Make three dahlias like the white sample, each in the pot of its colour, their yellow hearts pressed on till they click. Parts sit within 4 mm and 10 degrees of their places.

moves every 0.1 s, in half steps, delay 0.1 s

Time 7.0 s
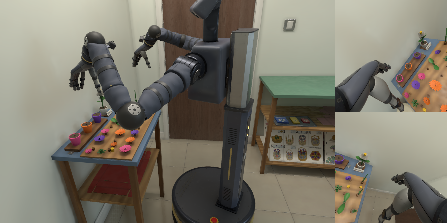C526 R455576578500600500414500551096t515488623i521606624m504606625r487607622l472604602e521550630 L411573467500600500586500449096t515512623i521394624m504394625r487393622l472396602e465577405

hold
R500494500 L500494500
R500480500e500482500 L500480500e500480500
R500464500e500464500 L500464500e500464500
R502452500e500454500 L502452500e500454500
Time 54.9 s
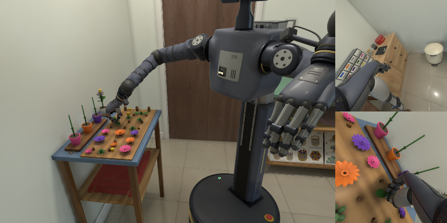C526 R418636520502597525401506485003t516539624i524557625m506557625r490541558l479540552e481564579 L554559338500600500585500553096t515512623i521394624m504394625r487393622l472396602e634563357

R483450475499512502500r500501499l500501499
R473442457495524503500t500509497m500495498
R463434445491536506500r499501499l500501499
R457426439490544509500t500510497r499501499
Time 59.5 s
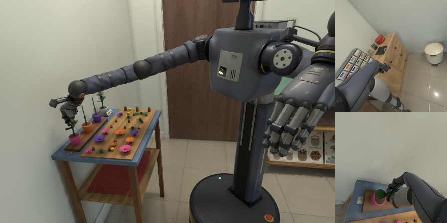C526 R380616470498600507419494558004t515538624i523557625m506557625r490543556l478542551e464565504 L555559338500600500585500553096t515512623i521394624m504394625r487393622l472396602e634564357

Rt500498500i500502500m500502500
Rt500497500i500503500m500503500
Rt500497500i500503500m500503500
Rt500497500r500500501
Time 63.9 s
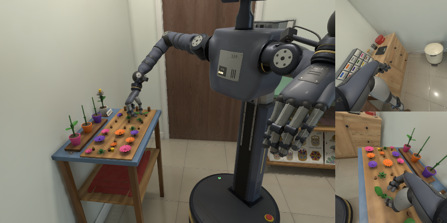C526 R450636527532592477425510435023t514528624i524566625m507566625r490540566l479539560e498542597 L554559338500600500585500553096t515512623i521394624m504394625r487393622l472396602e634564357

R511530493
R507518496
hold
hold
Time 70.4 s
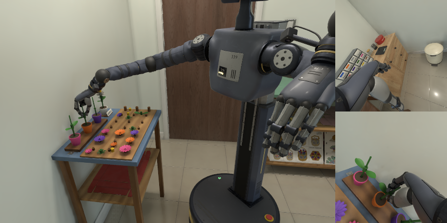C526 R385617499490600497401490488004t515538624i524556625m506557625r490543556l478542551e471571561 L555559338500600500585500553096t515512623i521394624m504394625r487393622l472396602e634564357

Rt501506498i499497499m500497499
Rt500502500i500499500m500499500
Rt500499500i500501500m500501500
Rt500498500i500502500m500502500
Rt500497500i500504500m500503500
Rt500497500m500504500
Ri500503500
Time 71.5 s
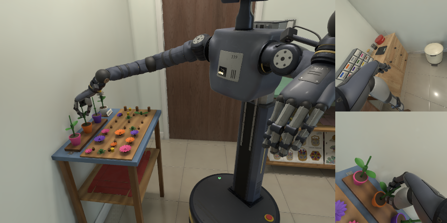C526 R385617499490600498401490488013t515533625i524562625m507562625r490543556l478542551e471571561 L555559338500600500585500553096t515512623i521394624m504394625r487393622l472396602e634564357

Rr500498503l501498502
Rt500499500l501498502
Rt500499500l500499502
R500496500r500500501l500500501
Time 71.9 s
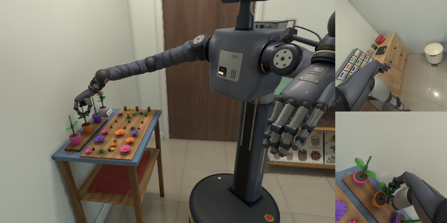C526 R385617499490600498401490488014t515532625i524561625m507561625r490541559l479540553e471571561 L555559338500600500585500553096t515512623i521394624m504394625r487393622l472396602e634564357

R500474500r500500502l500500501
R500448500i500501500l501499502
R500430502r500500502l501498503
R502424501r500500502e493468506
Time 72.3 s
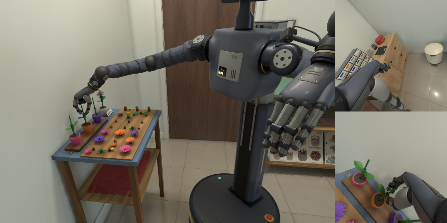C526 R385610499490599497401490488014t514532625i524561625m507561625r490541561l479539555e470568561 L554559338500600500585500553096t515512623i521394624m504394625r487393622l472396602e634564357

R513422509502494500500m500501500r500500502l500500502
R526428520502486500500t500496500i500504500m500504500r500500502
R550440541500474500500m500504500r500500502l500500502
R573458558501464498500r500500502
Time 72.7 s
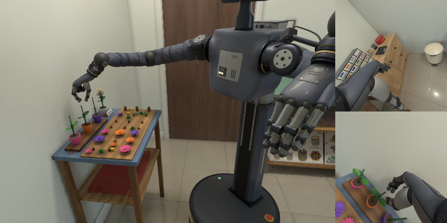C526 R389594502490599498402490481019t514530625i524564625m507564625r490541564l479539558e473561569 L554559338500600500585500553096t515512623i521394624m504394625r487393622l472396602e634564357

R583490567501458498500r500500502l500500501
R585522567501458498500l500501501
R582544564501458498500r500499501
R579556560501456496500
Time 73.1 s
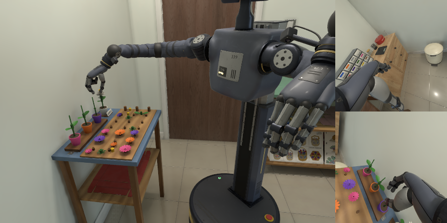C526 R406594516492600497412491453022t514528624i524566625m507565625r490541566l478539559e488550589 L555558338500600500585500553096t515512623i521394624m504394625r487393622l472396602e634564357

R579562560501456496500
R577562561501458498500
R578562563501458498500
R576560563501458498500e547462521
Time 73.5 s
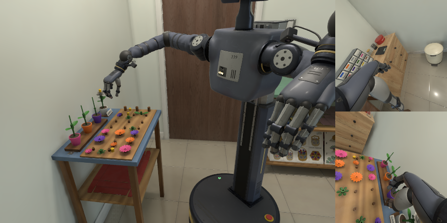C526 R423606528495600496432494427022t514528625i524566625m507565625r490540566l478539560e501536598 L555559338500600500585500553096t515512623i521394624m504394625r487393622l472396602e634564357

R576560563501458498500e542480518
R576562561501458498500e535494516
R575560559501460498500
R570554554501462498500
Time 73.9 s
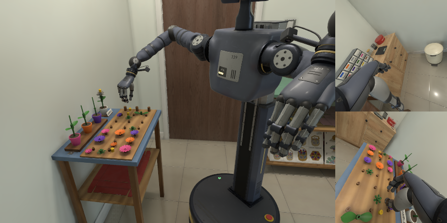C526 R440619542497600496457495410022t514528625i524566625m507565625r490540566l478539560e510534601 L555558338500600500585500553096t515512623i521394624m504394625r487393622l472396602e634564357

R555542544501468498500
R538530529501478498500
R519516516501488498500
R505506505500496500500
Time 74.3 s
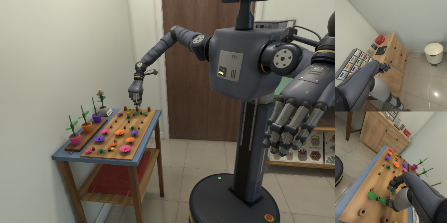C526 R451627550499600496476496403022t514528625i524566625m507565625r490540566l478539560e512535603 L555559338500600500585500553096t515512623i521394624m504394625r487393622l472396602e634564357

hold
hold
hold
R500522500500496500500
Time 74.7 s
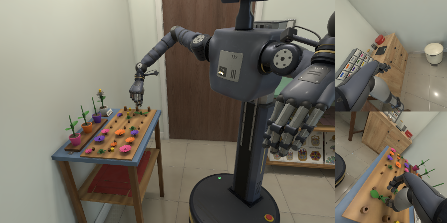C526 R451627550499600496476496403022t514528625i524566625m507565625r490540566l478539560e512535603 L555559338500600500585500553096t515512623i521394624m504394625r487393622l472396602e634564357

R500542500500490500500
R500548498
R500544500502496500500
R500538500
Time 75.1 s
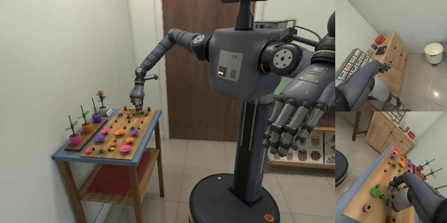C526 R451637550499600496481496402022t514528625i524566625m507565625r490540566l478539560e507539601 L554559338500600500585500553096t515512623i521394624m504394625r487393622l472396602e634564357

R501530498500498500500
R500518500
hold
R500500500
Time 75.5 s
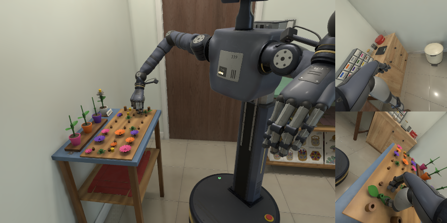C526 R451641550499600496482496402022t514528625i524566625m507565625r490540566l478539560e505541600 L554559338500600500585500553096t515512623i521394624m504394625r487393622l472396602e634564357

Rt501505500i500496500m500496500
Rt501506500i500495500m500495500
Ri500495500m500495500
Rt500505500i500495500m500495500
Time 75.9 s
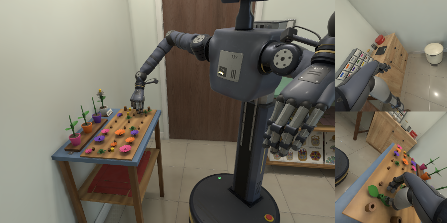C526 R451641550499600496482496402013t515533625i524561625m507561625r490540566l478539560e505541600 L555559338500600500585500553096t515512623i521394624m504394625r487393622l472396602e634564357

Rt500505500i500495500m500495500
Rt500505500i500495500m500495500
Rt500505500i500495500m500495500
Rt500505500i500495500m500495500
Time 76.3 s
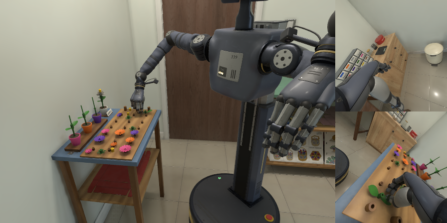C526 R451641550499600496482496402001t515539625i524555626m507555625r490540566l478539560e505541600 L555559338500600500585500553096t515512623i521394624m504394625r487393622l472396602e634564357

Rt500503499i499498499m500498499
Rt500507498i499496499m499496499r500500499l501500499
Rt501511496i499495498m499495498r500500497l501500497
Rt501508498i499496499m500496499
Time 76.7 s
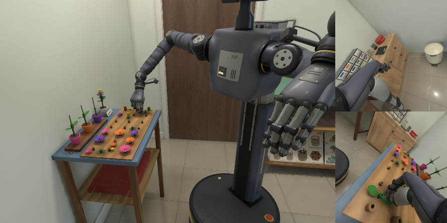C526 R451641550499600496482496402000t515543624i524552625m506551625r490540565l479539558e505541600 L555559338500600500585500553096t515512623i521394624m504394625r487393622l472396602e634564357

Rt500503499i500498499m500499499r500500497l501500497
R500498500t500502499
R500484500t500498500i500502500m500503500l500500499
R500466502t500491500i501509500m500509500r500500502l500500502
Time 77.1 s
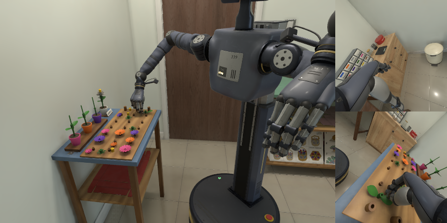C526 R451640550499600496482496402000t515542624i524552625m506552625r490540562l479539556e505540600 L554559338500600500585500553096t515512623i521394624m504394625r487393622l472396602e634564357

R500454502t500486501i500513501m500513501l500500503
R500452502t500488500i500511500m500511500r500500502l500500503
R502456500t500493500i499506500m500506500r500500502
R500464500l500500501
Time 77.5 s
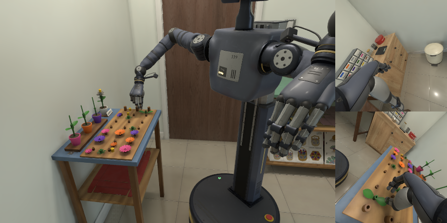C526 R451630550499600497482497402021t515529624i524565625m506565625r490540565l479539559e510536602 L555559338500600500585500553096t515512623i521394624m504394625r487393622l472396602e634564357

R500480500
hold
R500498500
hold
R500500500
hold
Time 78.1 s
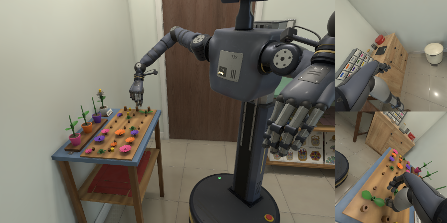C526 R451627550499600497482496402023t515528624i524566625m506566625r490540566l479539559e511535602 L555559338500600500585500553096t515512623i521394624m504394625r487393622l472396602e634564357

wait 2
R517520508500476500500
R533538514498456500500
R530546513498458499500
R521544509500472498500
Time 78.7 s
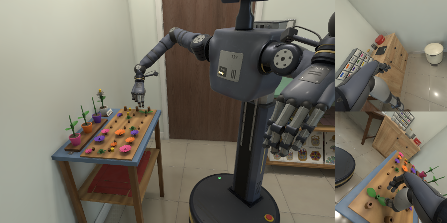C526 R455632552500600496502496400023t515528624i524566625m506566625r490540566l479539559e508538601 L555559338500600500585500553096t515512623i521394624m504394625r487393622l472396602e634564357

R514542505
R507536502t500505500i500496500m500496500
R502522500m500495500
Rt500505500i500495500m500495500
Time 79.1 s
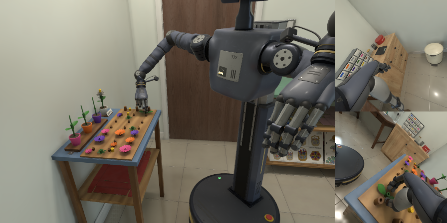C526 R458641553501600496511496401018t515531624i524564625m506564625r490540566l479539559e504541600 L555559338500600500585500553096t515512623i521394624m504394625r487393622l472396602e634564357

Rt500504500i500495500m500495500
Rt500504500i500495500m500495500
Rt500504500i500495500m500495500
Ri500495500m500495500
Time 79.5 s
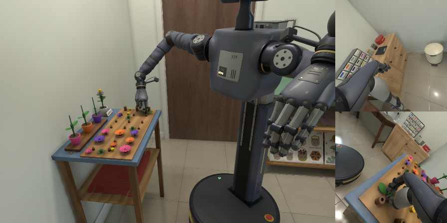C526 R458641553501600496510496401007t515535625i524558626m506557625r490540566l479539559e504541600 L555559338500600500585500553096t515512623i521394624m504394625r487393622l472396602e634564357

R500500500500498500500t500501500i500499500m500499500
Rt500506498i499498499m500498499r500501500
Rt501511496i499496498m500497497r500501498l500500497
R500500500t501513496i499494498m500495497r500500497l501500497
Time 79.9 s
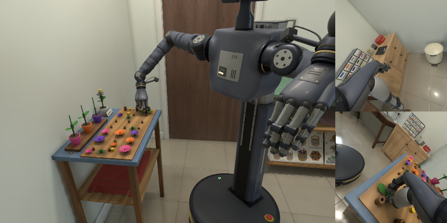C526 R458641553501600496511496401005t515536625i524557626m506556626r490540565l479539559e504541600 L555559338500600500585500553096t515512623i521394624m504394625r487393622l472396602e634564357

Rt501511496r500500497
Rr500500497l501501498
Rr500500497l500500498
Ri498493497r500500497l500500498
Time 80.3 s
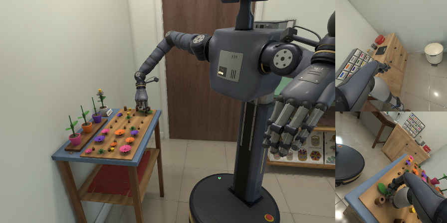C526 R458641553501600496511496401004t515538624i524557626m507556625r490540562l479540556e504541600 L555559338500600500585500553096t515512623i521394624m504394625r487393622l472396602e634564357

R500496500r500500497l500500498
R500478500
R496460499500502500500i499494498r499501498l500501498
R482454494500508500500
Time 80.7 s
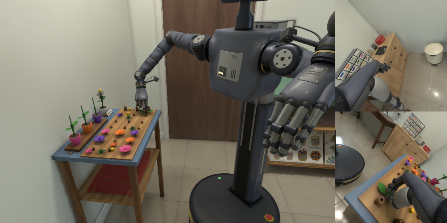C526 R457638553501600496511496401004t515537624i524557625m507556625r491540559l479540553e506540601 L554559338500600500585500553096t515512623i521394624m504394625r487393622l472396602e634564357

R465454486500516500500
R443450479500534500500t502510497r500501499l500501499
R425444472500550500500
R415438468500560500500
